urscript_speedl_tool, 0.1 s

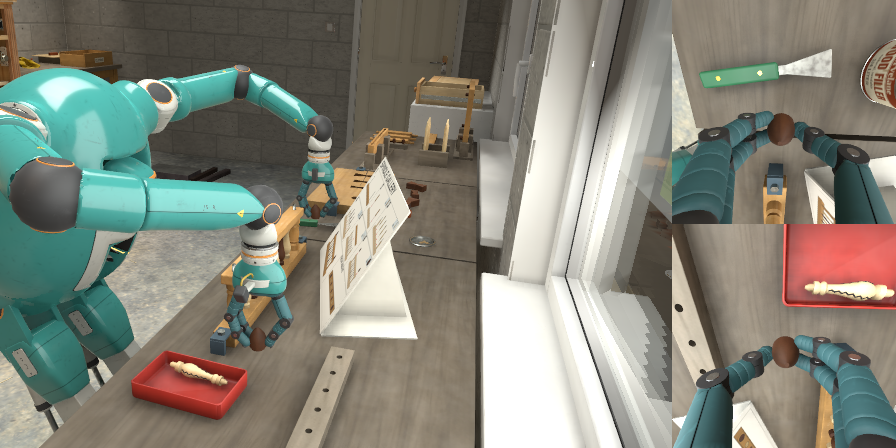R -103 528 853, 0 100 0, -97 0 23, 20, tips 0 -19 145, 12 19 146, -12 17 146. L -25 526 1524, 1 100 0, 97 -1 -23, 20, tips 0 18 145, 12 -19 146, -12 -19 147. Base. Camera 594, 2 35 94, 100 -6 0

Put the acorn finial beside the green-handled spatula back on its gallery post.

speedl(in_tool([0.001, 0.001, -0.245, -0.07, 0.01, -0.70]), a=5) # right
rq_move(245) # right
set_thumb([0.000, 0.000, 0.000]) # right
set_index([0.000, 0.000, 0.000]) # right
set_middle([0.000, 0.000, 0.000]) # right
speedl(in_tool([0.010, 0.004, -0.251, -0.01, 0.00, -0.70]), a=5) # left
rq_move(245) # left
set_thumb([0.000, 0.000, 0.000]) # left
set_index([0.000, 0.000, 0.000]) # left
set_middle([0.000, 0.000, 0.000]) # left
set_base([0.000, 0.000, 0.00])
